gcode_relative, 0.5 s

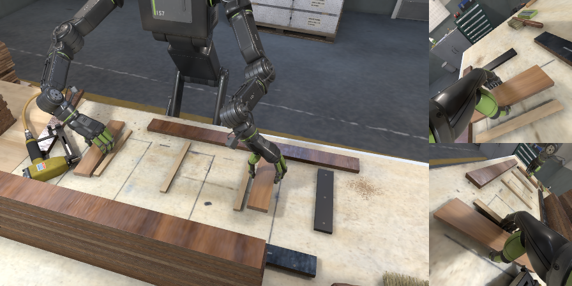R 548 -123 17, -1 5 -100, -9 99 5, 64, tips 15 5 125, 21 86 125, 5 83 125, -12 85 121, -28 83 109. L 566 468 58, 12 5 -99, 1 -100 -5, 55, tips 15 -13 125, 21 -83 125, 4 -83 125, -12 -84 122, -28 -80 110. Camera 1214 496 785, -70 -20 -68, -28 96 0

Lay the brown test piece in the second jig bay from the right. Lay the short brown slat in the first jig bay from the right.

T1 G91 G1 X2.4 Y14.6 Z4.8 A6.2 B0.3 C-3.9 S68.7
T1 M100 (middle) 0.1 0.8 -0.5
T1 M100 (ring) 0.0 -1.2 0.0
T2 G91 G1 X0.1 Y0.0 Z0.1 A0.0 B0.0 C0.0 S40.0
T2 M100 (thumb) -0.1 1.1 0.0
